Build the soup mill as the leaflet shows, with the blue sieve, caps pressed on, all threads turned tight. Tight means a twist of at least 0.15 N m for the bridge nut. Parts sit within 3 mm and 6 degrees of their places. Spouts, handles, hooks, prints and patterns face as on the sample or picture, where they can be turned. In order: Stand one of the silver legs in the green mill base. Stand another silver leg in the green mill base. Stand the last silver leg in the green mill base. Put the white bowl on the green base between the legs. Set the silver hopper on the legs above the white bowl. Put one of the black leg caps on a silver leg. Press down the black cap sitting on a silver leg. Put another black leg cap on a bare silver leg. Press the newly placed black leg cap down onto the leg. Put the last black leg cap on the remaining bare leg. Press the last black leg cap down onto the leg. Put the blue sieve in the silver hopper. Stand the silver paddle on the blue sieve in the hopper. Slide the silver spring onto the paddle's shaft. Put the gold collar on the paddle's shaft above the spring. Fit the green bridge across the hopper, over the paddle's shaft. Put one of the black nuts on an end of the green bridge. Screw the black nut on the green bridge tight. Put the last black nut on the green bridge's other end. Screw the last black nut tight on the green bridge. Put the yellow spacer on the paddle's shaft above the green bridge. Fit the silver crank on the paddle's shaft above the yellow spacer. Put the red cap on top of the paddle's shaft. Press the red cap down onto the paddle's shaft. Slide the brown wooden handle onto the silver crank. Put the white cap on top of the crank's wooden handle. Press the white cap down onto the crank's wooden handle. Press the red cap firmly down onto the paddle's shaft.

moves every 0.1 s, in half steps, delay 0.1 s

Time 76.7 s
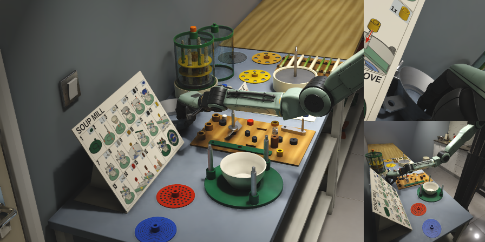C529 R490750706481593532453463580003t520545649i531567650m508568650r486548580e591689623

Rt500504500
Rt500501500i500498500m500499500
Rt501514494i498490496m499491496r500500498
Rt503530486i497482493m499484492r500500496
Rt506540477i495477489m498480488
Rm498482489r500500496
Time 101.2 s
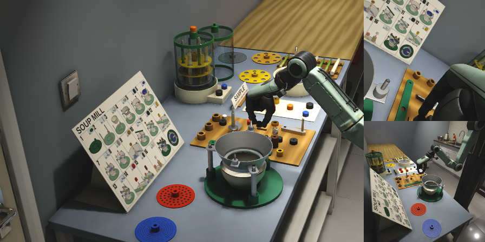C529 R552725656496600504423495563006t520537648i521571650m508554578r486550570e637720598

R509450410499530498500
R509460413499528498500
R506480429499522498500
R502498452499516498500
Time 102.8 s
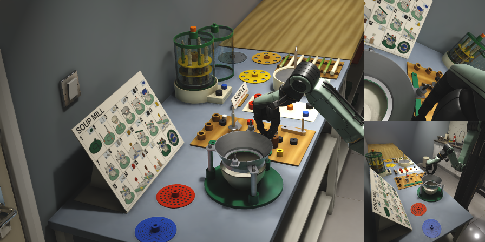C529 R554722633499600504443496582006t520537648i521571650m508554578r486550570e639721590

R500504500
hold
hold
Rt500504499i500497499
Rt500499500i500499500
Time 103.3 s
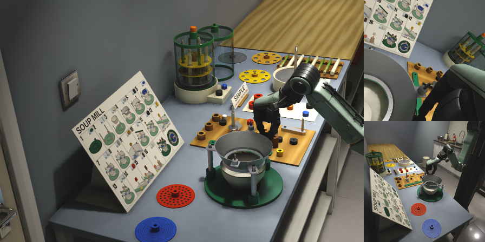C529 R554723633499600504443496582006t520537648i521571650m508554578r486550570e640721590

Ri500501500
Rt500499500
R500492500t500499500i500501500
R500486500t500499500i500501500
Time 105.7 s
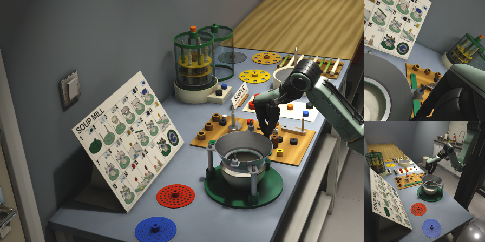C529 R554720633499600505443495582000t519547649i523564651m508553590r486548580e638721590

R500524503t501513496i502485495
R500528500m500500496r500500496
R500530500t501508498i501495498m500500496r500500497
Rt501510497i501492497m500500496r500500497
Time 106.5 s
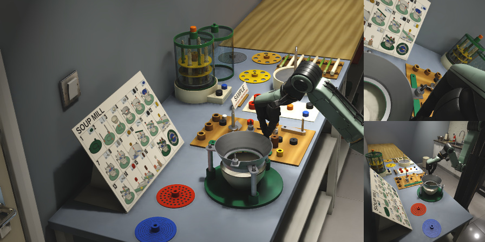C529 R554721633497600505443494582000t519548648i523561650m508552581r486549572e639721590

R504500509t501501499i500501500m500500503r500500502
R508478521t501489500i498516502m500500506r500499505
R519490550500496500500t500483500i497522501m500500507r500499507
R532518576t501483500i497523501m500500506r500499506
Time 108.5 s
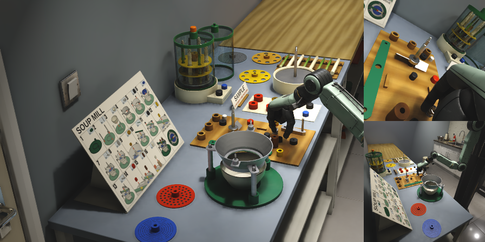C529 R572748674498600503437496577017t520530648i520580650m508552589r487548580e648721591

R500522500t500503500i501494500
R501518502t500503500i501494500
R500512500t500503500i501494500
R500506500t500504500i501494500
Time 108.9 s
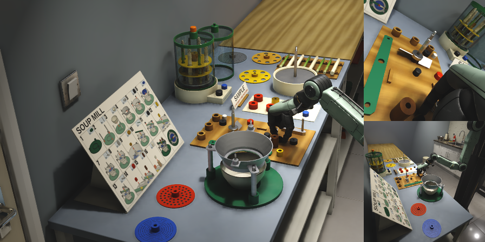C529 R572753674498600503437496577009t520534648i521573650m508552589r487548580e649722589

Rt500504500i501494500
Rt499500500i500498500
Rt500503499i500496498m500500499r500500499
Rt500506498i500493497m500500496r500500496
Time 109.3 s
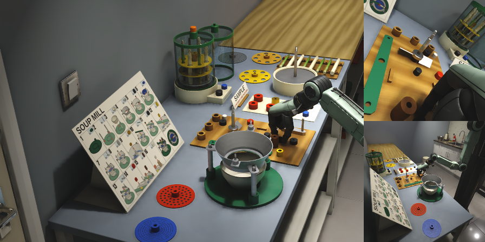C529 R572753674497600503437496577007t519535649i522570651m508552589r487548580e649722589

Ri501494498
Rt501508498i501494498m500500496r500500496
Rt501507499m500500496r500500497
R500498500m500500496r500500497
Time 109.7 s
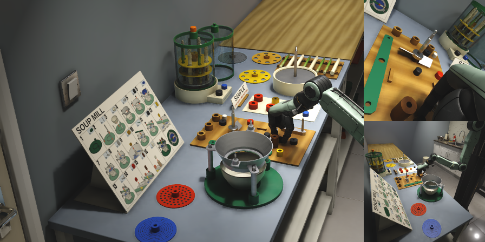C529 R572753674498600503437496577006t519536648i522569650m508553585r487548575e649722589

R500488500m500500496r500500497
R497478502500496500500m500500496r500501497
R485468510500484500500
R470460519499474498500m500501497r500501498
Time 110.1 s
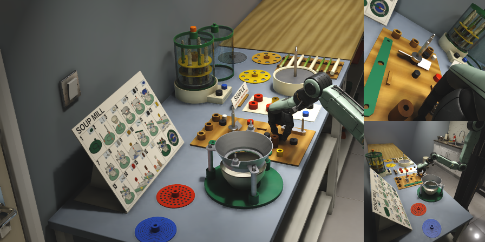C529 R571750675497600503434496575006t519536649i522569650m508553580r487549572e649722590

R458460520499468498500
R452460515500464500500r500502498
R449462504498464501500
R448464496498464501500
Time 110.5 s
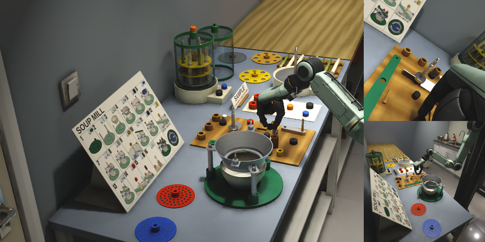C529 R562741679497600503417496556006t519536649i522569650m508554578r487550569e640720601

R446466487500464500500
R447468481500464500500
R450470474498464501500
R451470469500464503500
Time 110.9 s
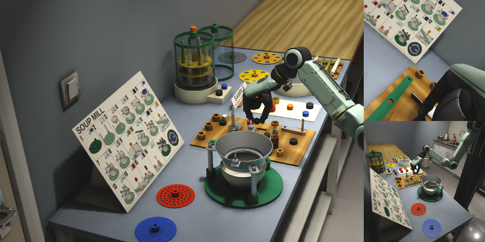C529 R550733675497600502405497531006t519536649i522569650m508554578r487551569e632717610

R454472464498464501500
R457474460498464501500
R458476459498464501500
R460476457500464500500
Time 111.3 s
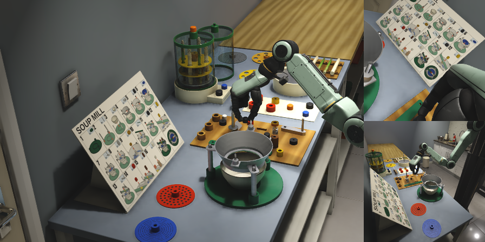C529 R539727667496600501400496503006t519536649i522569650m508554578r487551569e625714616

R460478455500464500500
R461478452498464501500
R464478450498464501500
R464480450498464501500
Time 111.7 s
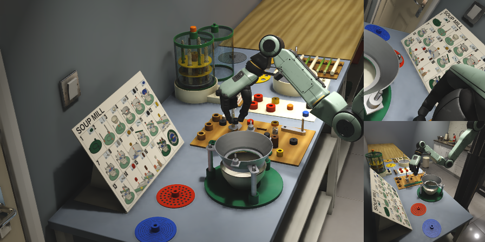C529 R531722656496600500403496475006t519536649i522569650m508554578r487551569e617710619

R465482451498466501500
R467480450500466500500
R467482447499464498500
R464484447497464500500
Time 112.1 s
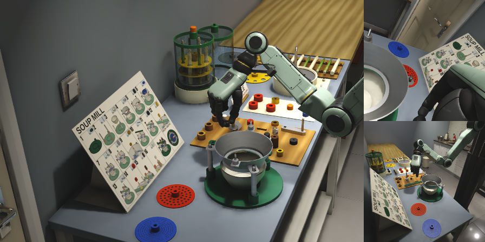C529 R523718645497600499414496449006t519536649i522569650m508554578r487551569e609706620

R464484447498464501500
R466486448500464500500
R467488447500464500500
R467494447498466501500
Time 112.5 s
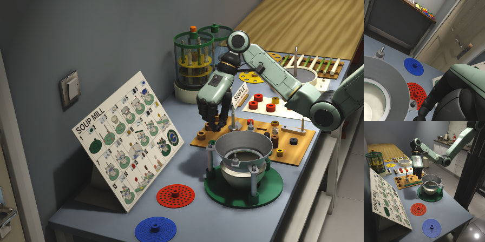C529 R515715633498600498432497427006t519536649i522569650m508554578r487551569e599700620

R470504455498470501500
R478512466500474500500
R490510483500486500500
R498504497498496501500
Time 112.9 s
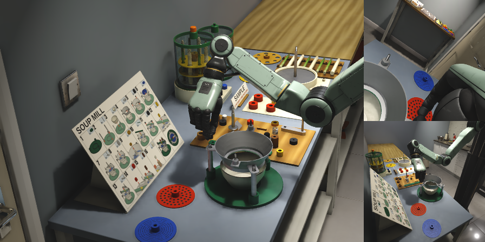C529 R509716624498600497449497414006t519536649i522569650m508554578r487551569e591695619

hold
hold
hold
Rt502508498i501495499
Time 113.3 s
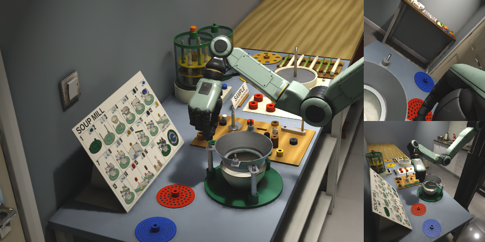C529 R509716624498600496450496414006t519536649i522569650m508554578r487551569e591695619

R499502498
R499508496502500499500
R499514496
R499516496
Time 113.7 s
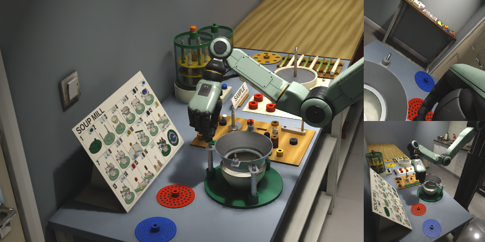C529 R509718624498600497450497414006t520537648i522570651m508554578r487551569e591695618

R499516498
R500514500
R500512500
R500510500
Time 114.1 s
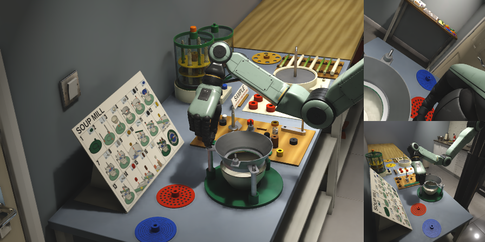C529 R509721623498600497450497414006t520537648i522570651m508554578r487551569e592696617

R500508500
R502510499
hold
R500502500
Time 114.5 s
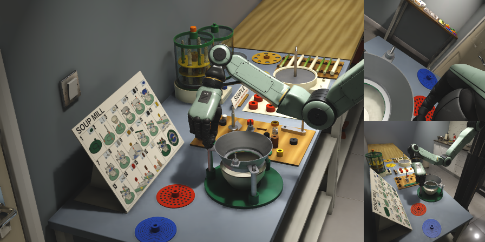C529 R509723623498600497450497414006t520537648i522570651m508554578r487551569e592697617

hold
Rt501506499i501492498
hold
Rt500503499i500496499
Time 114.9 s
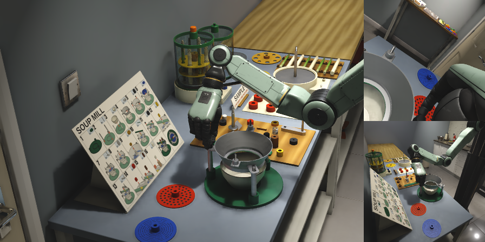C529 R509723623498600497450497414006t520537648i522570651m508554578r487551569e592697617

Rt500501500i500501500
Rt500500499
Ri500501500
R500496500t500499500i500501500
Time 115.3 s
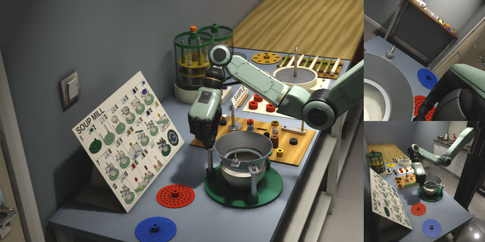C529 R509723623498600497450497414007t520536648i522571651m508554578r487551569e592697617

R500490500t500499500i500502499
R501482502t500496500i499504499
R501478504t500497500
R501484504t500498500i499504500m500500502r500499504
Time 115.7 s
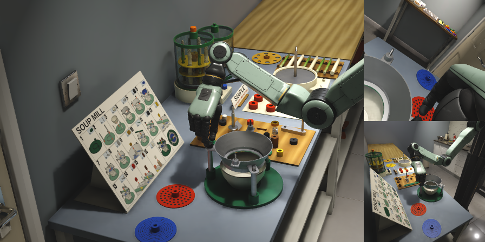C529 R509720624498600497450497414011t520534648i521574650m508554578r487551569e592696617

Rt500501500m500501505r500499506
R500498500m500499508r500499506
Rt500503500m500500505r500499506
R500500500r500498505
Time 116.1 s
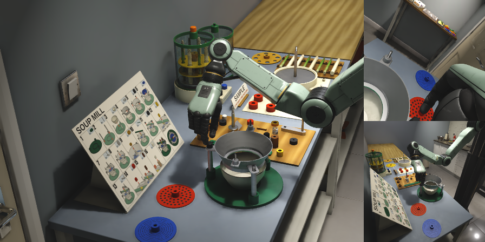C529 R509719624498600497450497414012t520534648i521577650m508553584r487550575e591696618

Ri500497500m499499505r500499504
Rt499503500i500495500
Rr500500501
Rt500503500i501495500
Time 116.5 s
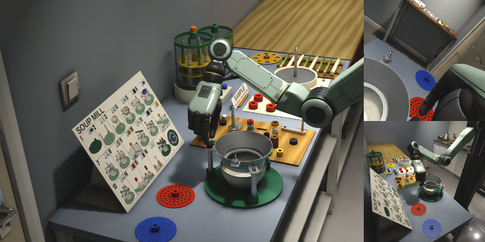C529 R509719624498600497450497414007t519537648i521574650m508552589r487549580e591696618

Rt500503500i501495500
Rt500503500i500495500
Rt500503500i500495500
Rt500503500i500495500
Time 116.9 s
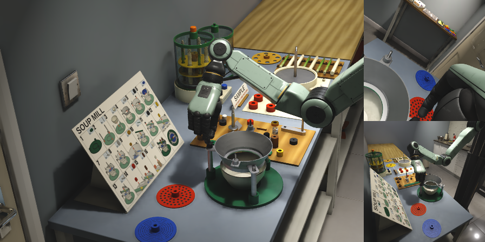C529 R509719624498600497450497414001t519540648i522568650m507552589r487548580e591696618

Rt500503501i501495500
R500504500t500503501i501496500
R500510500t500504500
R501514502t500506500
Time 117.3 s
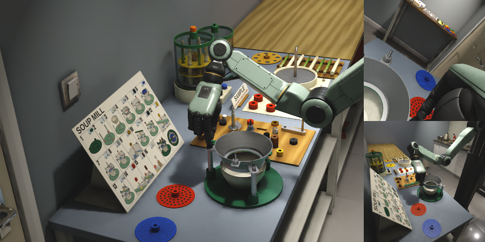C529 R509719624498600497450497414000t520543649i523563651m507552589r487548580e591696618

R501516502t500506500
R500520500t500504500i500499500
R500526500t501506498i501494498m500500499r500500499
R500528500500500497500t501507497i501491497m501500497r500500497
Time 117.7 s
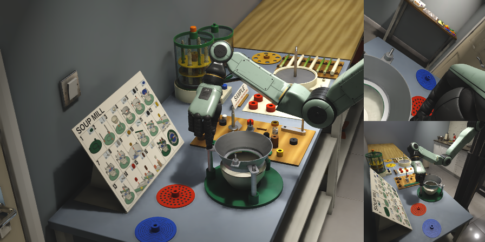C529 R509721624497600497450496414000t519547649i522564651m507552589r487548580e592696618

R500530500t501512495i502487495m501500496r500500496
Rt501515495i502486495m501500496
Ri503485494m500500496r500500496
Rm500500496
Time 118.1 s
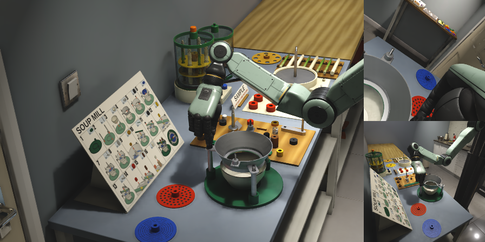C529 R509721624497600497450496414000t519547649i522562650m508552585r487548576e592696618

hold
R500528500m500500497r500501497
R503506500500504497500t501509497i501491497m500500499r500500499
R504478502500508497500t500495499i498506500m500500504r500500503
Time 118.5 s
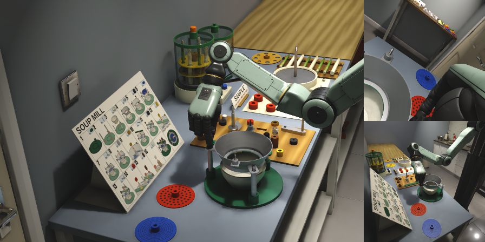C529 R509721624498600497449497414000t519547649i524562650m508552581r487549572e591696618

R504466509499518498500t500482500i497523501m500500508r500499507
R513466518500530500500t500481500i497522500m500501508r500500507
R522478524500536500500i497516500
R523486528500536500500
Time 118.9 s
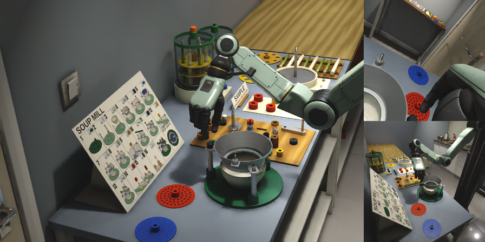C529 R511715627498600498435497424016t519532648i521581651m508552589r487548579e594698618

R523494528500536500500
R521496527500536500500
R523496525500536500500
R527496525500536500500
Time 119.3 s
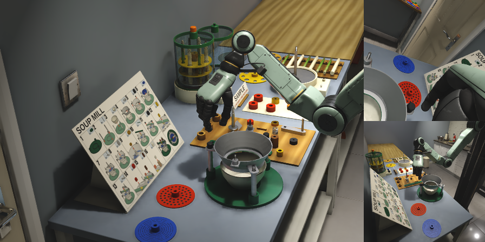C529 R516713633498600498416497446021t519528648i520583650m508553590r487549580e601703618

R527496525500536500500
R526498523500536500500
R526500523502536499500
R529500523502536499500
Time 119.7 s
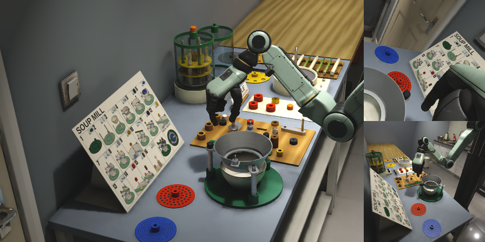C529 R522712639497600498404496472021t519528648i520583650m508553590r487549580e608707615

R531500522500536500500
R530500521500536500500
R528500522502536499500
R528502522502536499500
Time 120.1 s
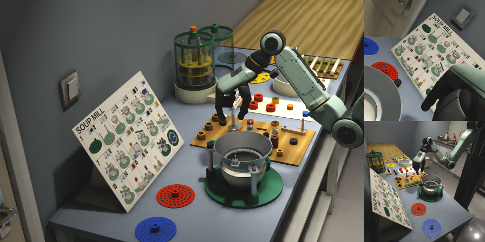C529 R529712644496600499400496500021t519528648i520583650m508553590r487549580e614711612

R528502519502536499500
R530504521502536499500
R530504521500536500500
R530504521500536500500
